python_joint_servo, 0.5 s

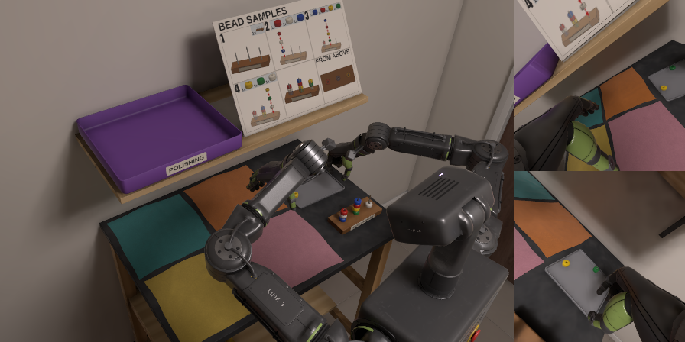R joints 103 75 -104 102 75 -56 32, 516 -393 91, -1 1 -100, 100 0 -1, 20, tips 15 23 124, 15 71 125, 6 43 74, -10 40 66, -21 39 59. L joints 104 7 -78 91 -113 99 -101, 488 -62 234, 0 0 -100, -100 0 0, 96, tips 15 12 123, 21 -106 124, 4 -106 125, -13 -107 122, -28 -104 102. Torso joints 319. Base. Camera -127 656 1119, 53 -55 -65, -71 -70 2
right.servo_j([1.806, 1.302, -1.814, 1.773, 1.309, -0.980, 0.562])
right.gripper.move(0.020)
right.move_thumb(0.015, 0.023, 0.124)
right.move_index(0.015, 0.071, 0.125)
right.move_middle(0.006, 0.043, 0.074)
right.move_ring(-0.010, 0.040, 0.066)
right.move_little(-0.021, 0.039, 0.059)
left.servo_j([1.813, 0.120, -1.356, 1.581, -1.974, 1.725, -1.756])
left.gripper.move(0.096)
left.move_thumb(0.015, 0.012, 0.123)
left.move_index(0.021, -0.106, 0.124)
left.move_middle(0.004, -0.106, 0.125)
left.move_ring(-0.013, -0.107, 0.122)
left.move_little(-0.028, -0.104, 0.102)
torso.move(0.319)
base.move(0.000, 0.000, 0.000)

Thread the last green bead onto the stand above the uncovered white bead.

right.servo_j([1.708, 1.078, -1.789, 1.472, 1.359, -0.893, 0.493])
right.move_middle(0.006, 0.043, 0.075)
right.move_ring(-0.010, 0.040, 0.065)
right.move_little(-0.021, 0.040, 0.059)
left.servo_j([1.814, 0.120, -1.356, 1.581, -1.974, 1.726, -1.755])
